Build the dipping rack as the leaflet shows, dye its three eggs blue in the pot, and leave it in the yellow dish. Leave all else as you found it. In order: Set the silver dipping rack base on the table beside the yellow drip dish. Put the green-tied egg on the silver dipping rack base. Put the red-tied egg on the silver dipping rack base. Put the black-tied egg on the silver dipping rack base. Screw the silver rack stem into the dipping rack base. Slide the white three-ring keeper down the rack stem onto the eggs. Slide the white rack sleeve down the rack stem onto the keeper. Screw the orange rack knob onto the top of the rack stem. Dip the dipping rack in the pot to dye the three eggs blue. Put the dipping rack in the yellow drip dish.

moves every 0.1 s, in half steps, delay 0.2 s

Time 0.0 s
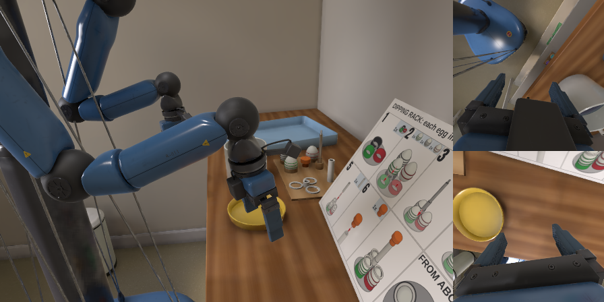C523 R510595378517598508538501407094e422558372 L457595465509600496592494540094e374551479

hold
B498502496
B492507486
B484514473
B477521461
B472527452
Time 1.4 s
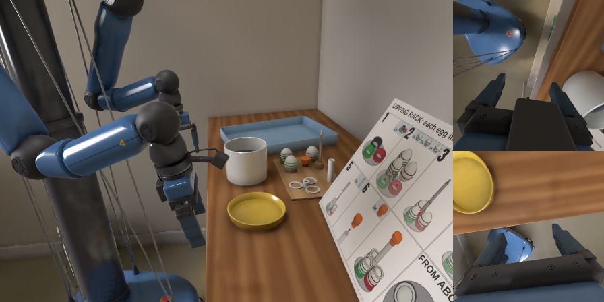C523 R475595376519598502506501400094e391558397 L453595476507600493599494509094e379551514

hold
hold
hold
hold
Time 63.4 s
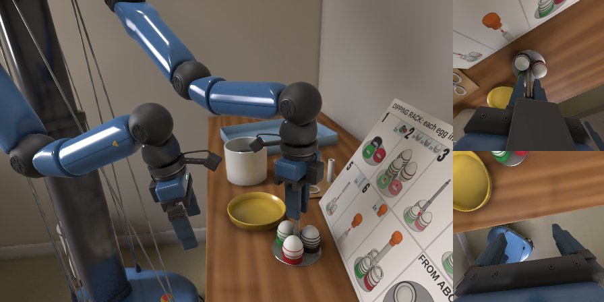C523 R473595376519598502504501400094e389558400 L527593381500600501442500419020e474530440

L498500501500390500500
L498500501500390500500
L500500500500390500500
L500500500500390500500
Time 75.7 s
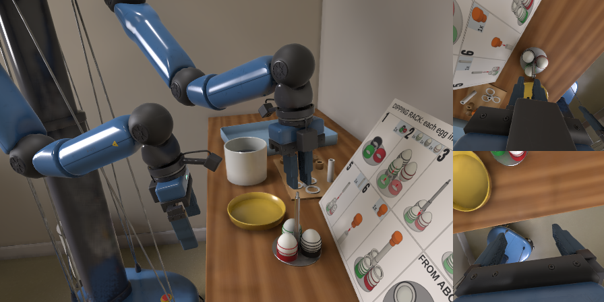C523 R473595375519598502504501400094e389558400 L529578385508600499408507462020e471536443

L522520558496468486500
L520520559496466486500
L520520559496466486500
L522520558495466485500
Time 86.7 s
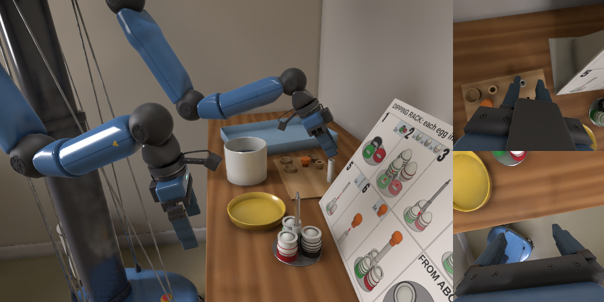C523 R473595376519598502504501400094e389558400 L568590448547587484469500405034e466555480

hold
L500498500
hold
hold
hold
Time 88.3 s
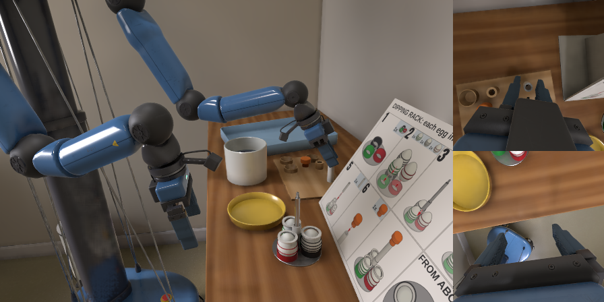C523 R473595376519598502504501400094e389558400 L569600449548587486472500404034e465556481

L498508501
hold
L500500500
hold
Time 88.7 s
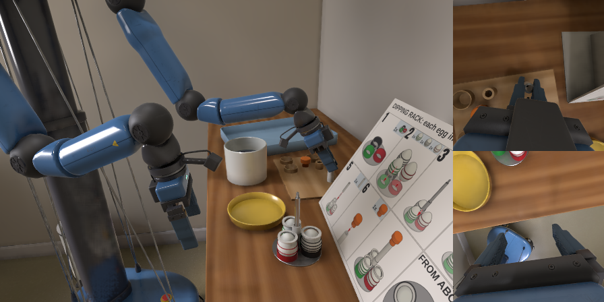C523 R473595376519598502504501400094e389558400 L569604449548587486472500404017e465556481

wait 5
L499502498
hold
hold
hold
L500488500
L498470501500502500500
L498446496500504500500
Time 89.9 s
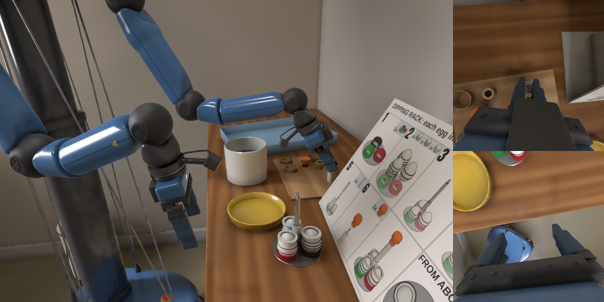C523 R473595376519598502504501400094e389558400 L569604449548587486472500404017e465556481

L492434486500508500500
L477438458500512500500
L461450432500514500500
L453458420500516500500
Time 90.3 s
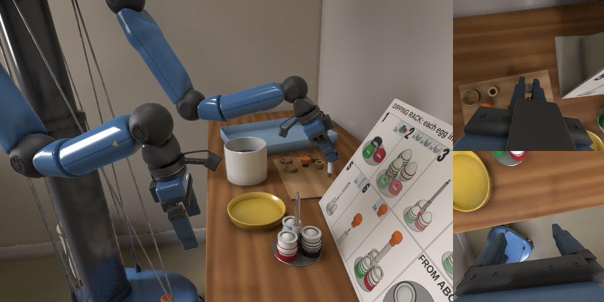C523 R473595376519598502504501400094e389558400 L568594448548587485469500405017e465556480

L452462416500516500500
L452464416500516500500
L452462416498516501500
L452462416498518501500
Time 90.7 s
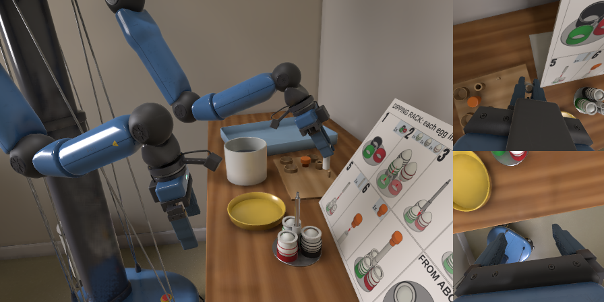C523 R473595376519598502504501400094e389558400 L559584431546587480458501409017e463556476

L452464416500518500500
L451466415500518500500
L451464415500518500500
L451466415500518500500
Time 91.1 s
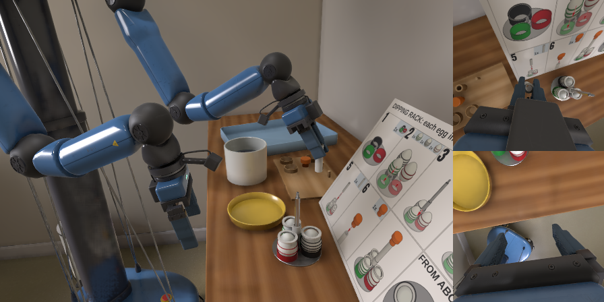C523 R473595376519598502504501400094e389558400 L548576413543587474447501415017e461555469

L452466416500518500500
L452468418500518500500
L455472424498518501500
L462484440498514501500
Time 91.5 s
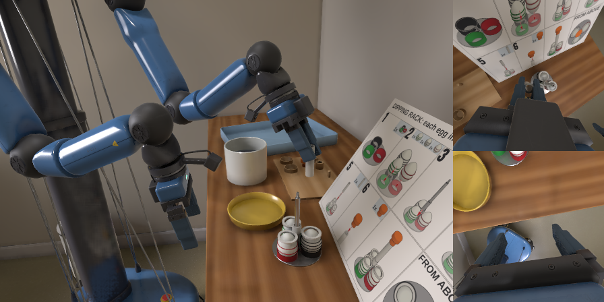C523 R473595376519598502504501400094e389558400 L538568394539586469436501423017e461552461

L474496457500510500500
L486504478
L497506493
L500506500
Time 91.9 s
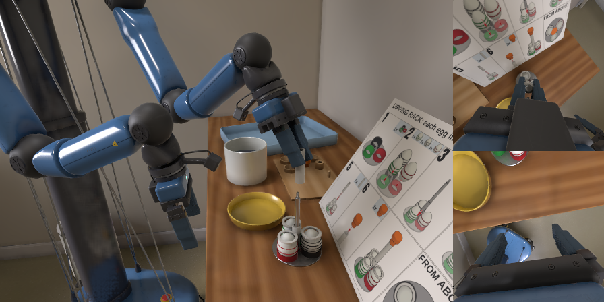C523 R473595376519598502504501400094e389558400 L529565380535587465428501431017e460549454

hold
hold
hold
L497512499
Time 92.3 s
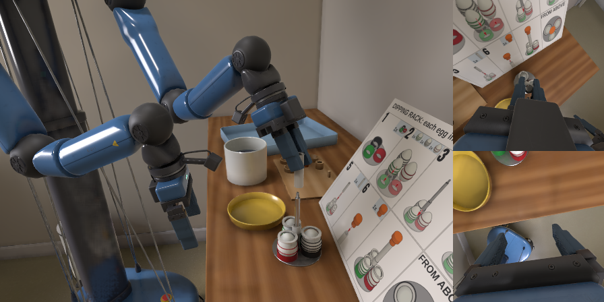C523 R473595376519598502504501400094e389558400 L529566380535586464428501431017e460549454

L497522499499500503500
L500526500
L500526500
L500528500
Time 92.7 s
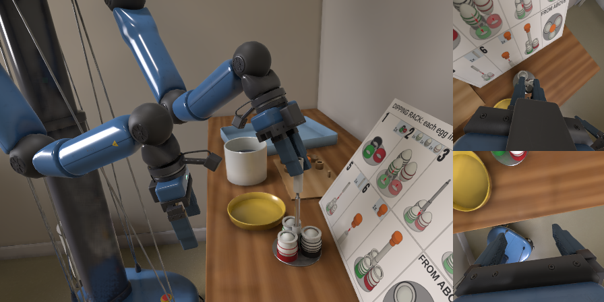C523 R473595376519598502504501400094e389558400 L529569379534587464428500431017e460550455

L500532500
L498546501
L500560500
L500558500
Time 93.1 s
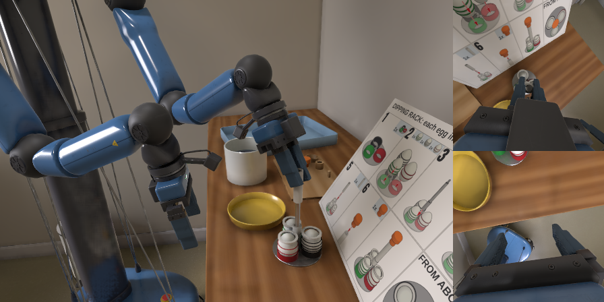C523 R473595376519598502504501400094e389558400 L529576379534587464428500431017e458551456

L500548500
L498532501
L498518501499500498511
L500508500
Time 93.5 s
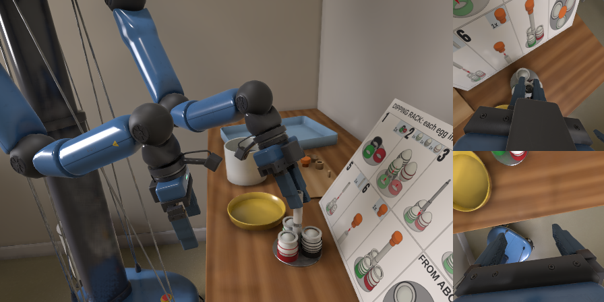C523 R473595376519598502504501400094e389558400 L529588379534587464428500431017e456553458

hold
hold
hold
hold
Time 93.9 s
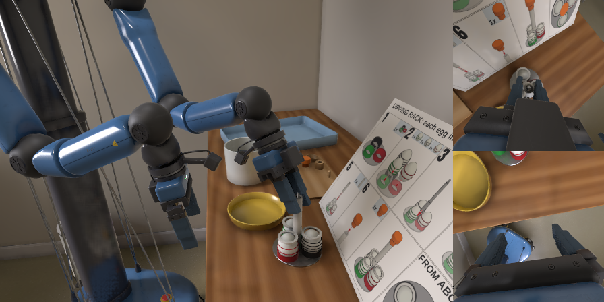C523 R473595376519598502504501400094e389558400 L529590379535586464428500431028e456554459

hold
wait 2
L494484507
L487468515
L479452521
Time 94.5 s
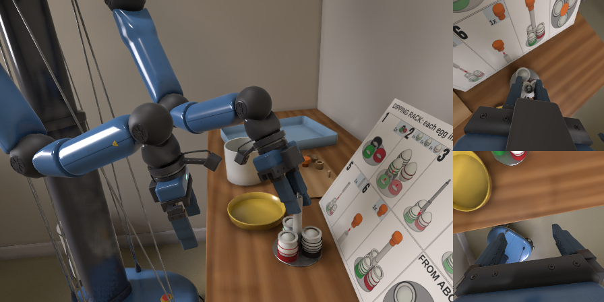C523 R473595376519598502504501400094e389558400 L529589379535586464428500431028e456554459

L477444528501498502520
L490452546501488508500
L508468567504478514500
L526494587505472515500
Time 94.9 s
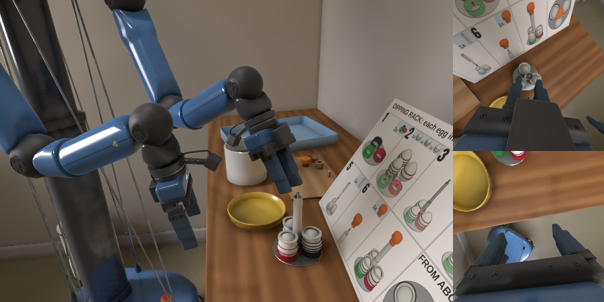C523 R473595376519598502504501400094e389558400 L525579385535587464429499430028e454555461

L535516598504470518500
L538526604504470518500
L538526604503470516500
L536526604503470516500
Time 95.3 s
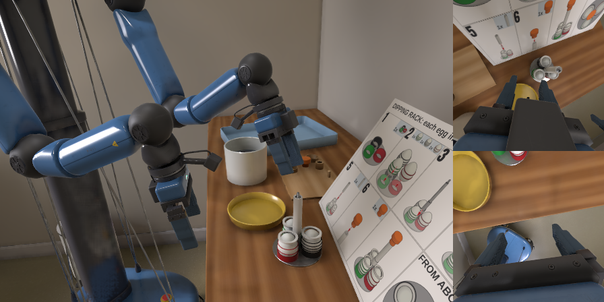C523 R473595376519598502504501400094e389558400 L530578404530592473446493416048e456556466

L535526603505472515500
L534526601505470515500
L535528603506468517500
L537528602507468516500
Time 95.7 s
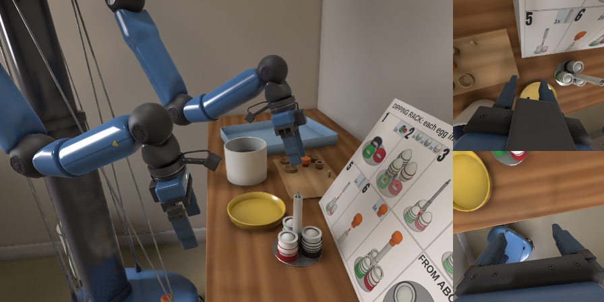C523 R473595376519598502504501400094e389558400 L538584427524595481466490406048e459557473

L535528603507468516500
L535528603507468516500
L534530601507468516500
L533530599507468515500
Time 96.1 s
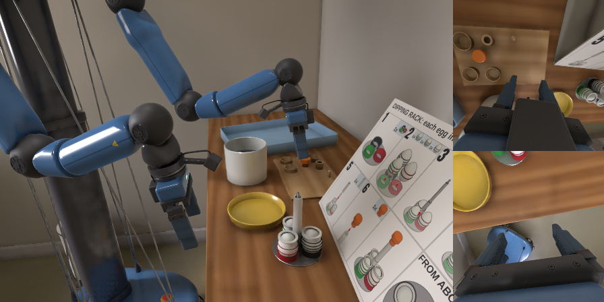C523 R473595376519598502504501400094e389558400 L546591449514599490492492401048e464556479

L531528594507470515500
L526522578508474512500
L520518559506480508500
L512510536502488505500
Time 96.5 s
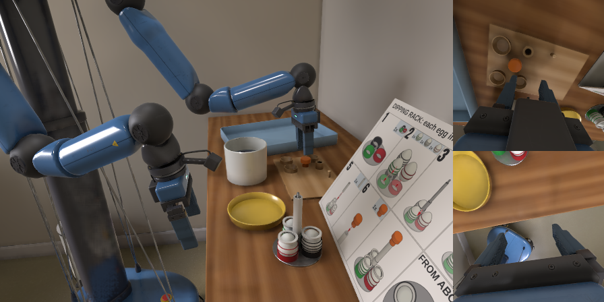C523 R473595376519598502504501400094e389558400 L553597470504600497516497401048e472552484

L506504517
L501500506
L498500501502500499500
hold
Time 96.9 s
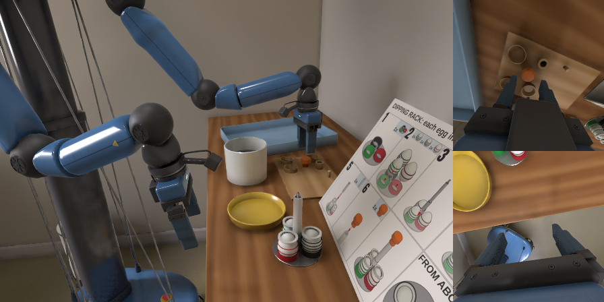C523 R473595376519598502504501400094e389558400 L556600477500600499523499403048e477550487

hold
L502512499
L500528500
L500538500
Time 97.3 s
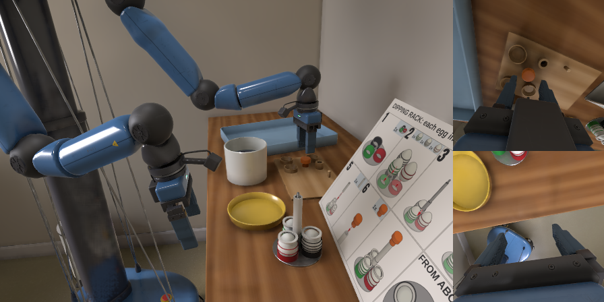C523 R473595376519598502504501400094e389558400 L556600477500600500523500403048e476550487

L500542500501498502500
L500538500
L500528500500500500477
L500516500
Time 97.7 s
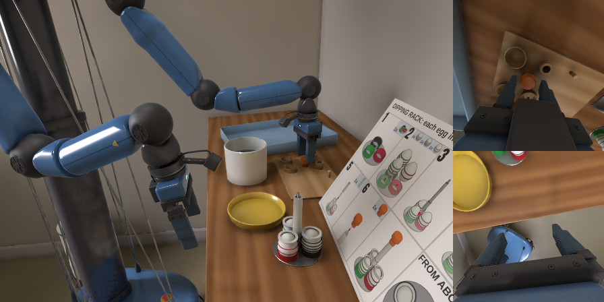C523 R473595376519598502504501400094e389558400 L556608477499600500524500403048e477550487

L498508501
hold
L500500500
hold
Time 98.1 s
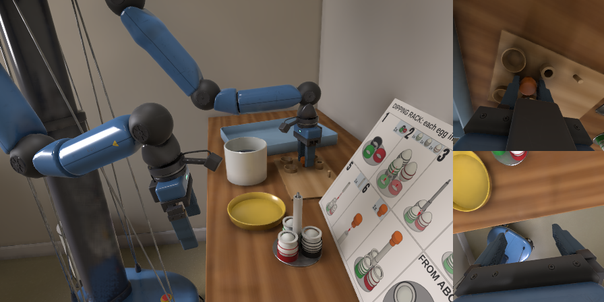C523 R473595376519598502504501400094e389558400 L556612477500600500524500403033e477550487

hold
L500500500500500500492
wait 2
L500482500
L498464496497498499500
L494450476494488496500
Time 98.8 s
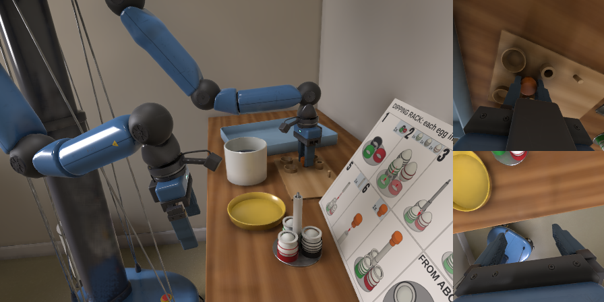C523 R473595376519598502504501400094e389558400 L556612477500600500524500403032e477550487

L488442453492478493500
L480446426491472489500
L475454406489470490500
L474460398489470490500
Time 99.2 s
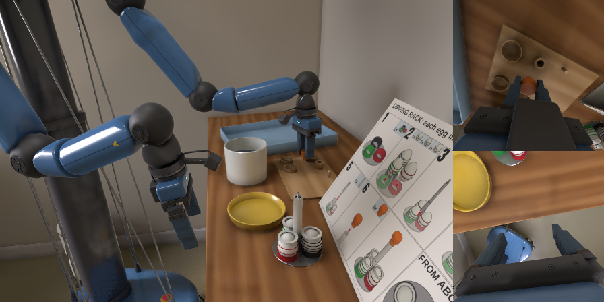C523 R473595376519598502504501400094e389558400 L555602472503600497532496405032e474551486

L474462398488470488500
L474462398486470489500
L475462400487470490500
L475464400489470490500
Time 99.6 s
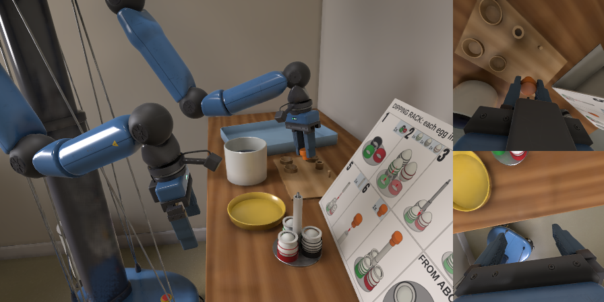C523 R473595376519598502504501400094e389558400 L549592451514599490552485416032e467555480

L475464400490470493500
L472464403495468502500
L472468407500466511500
L471470410503466516500
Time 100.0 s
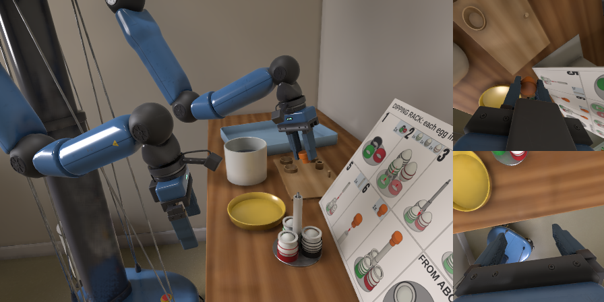C523 R473595376519598502504501400094e389558400 L543584429523596487568474432032e464555472

L468470409504466518500
L468470409503466516500
L468468409503466516500
L469468411501466517500
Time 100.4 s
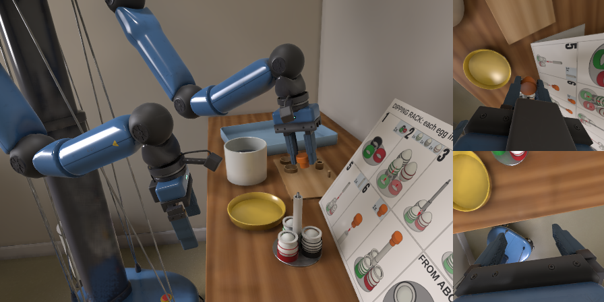C523 R473595376519598502504501400094e389558400 L537578408516599494586483451032e469547458

L471472415501468517500
L475482430501474513500
L481492447501480508500
L490504472500488504500
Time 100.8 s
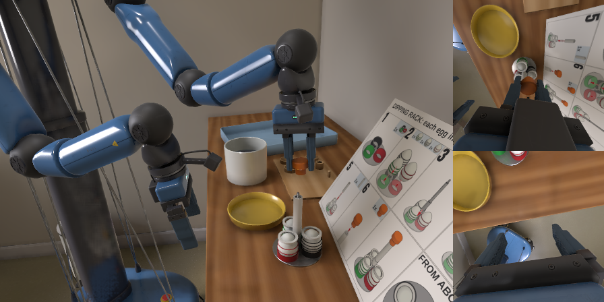C523 R473595376519598502504501400094e389558400 L530571389504600498597496475032e474534444

L496510491
hold
L500502500
hold
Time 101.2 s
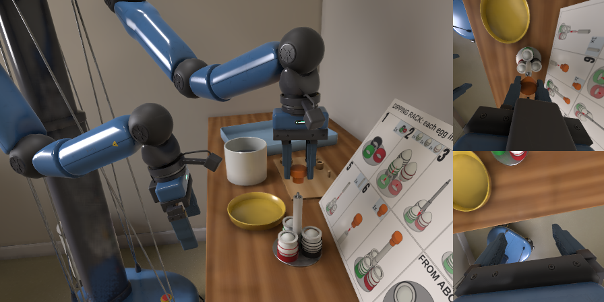C523 R473595375519598502504501400094e389558400 L528572381500600499599500484032e474529439

hold
L499512498
L501524497501500502500
L500524500
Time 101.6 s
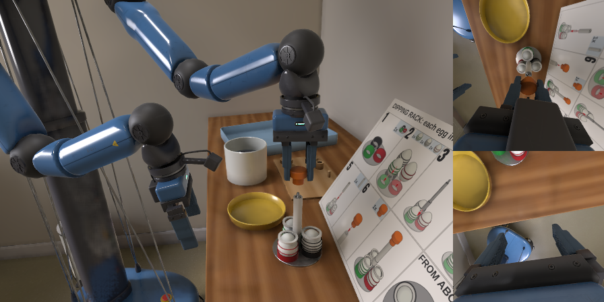C523 R473595376519598502504501400094e389558400 L528572381500600499599500484032e474529439

L500518500
L500516500
L500514500
L500512500
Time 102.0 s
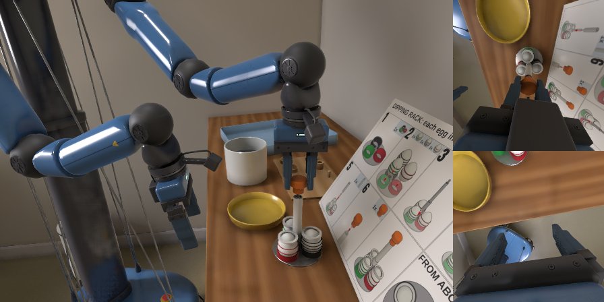C523 R473595376519598502504501400094e389558400 L528578381499600500599501484032e474529439

L498510501
hold
L500506500500500500500
hold
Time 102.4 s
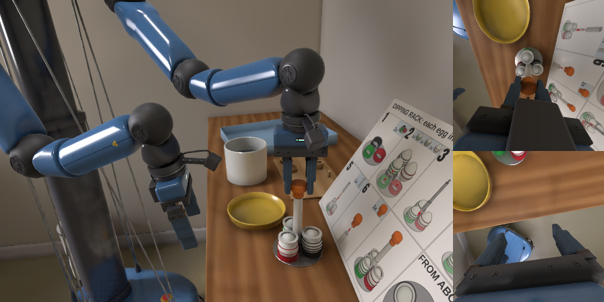C523 R473595376519598502504501400094e389558400 L528579381500600500599500484032e474529439

hold
hold
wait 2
L498506501500544500500
L498506501500588500500
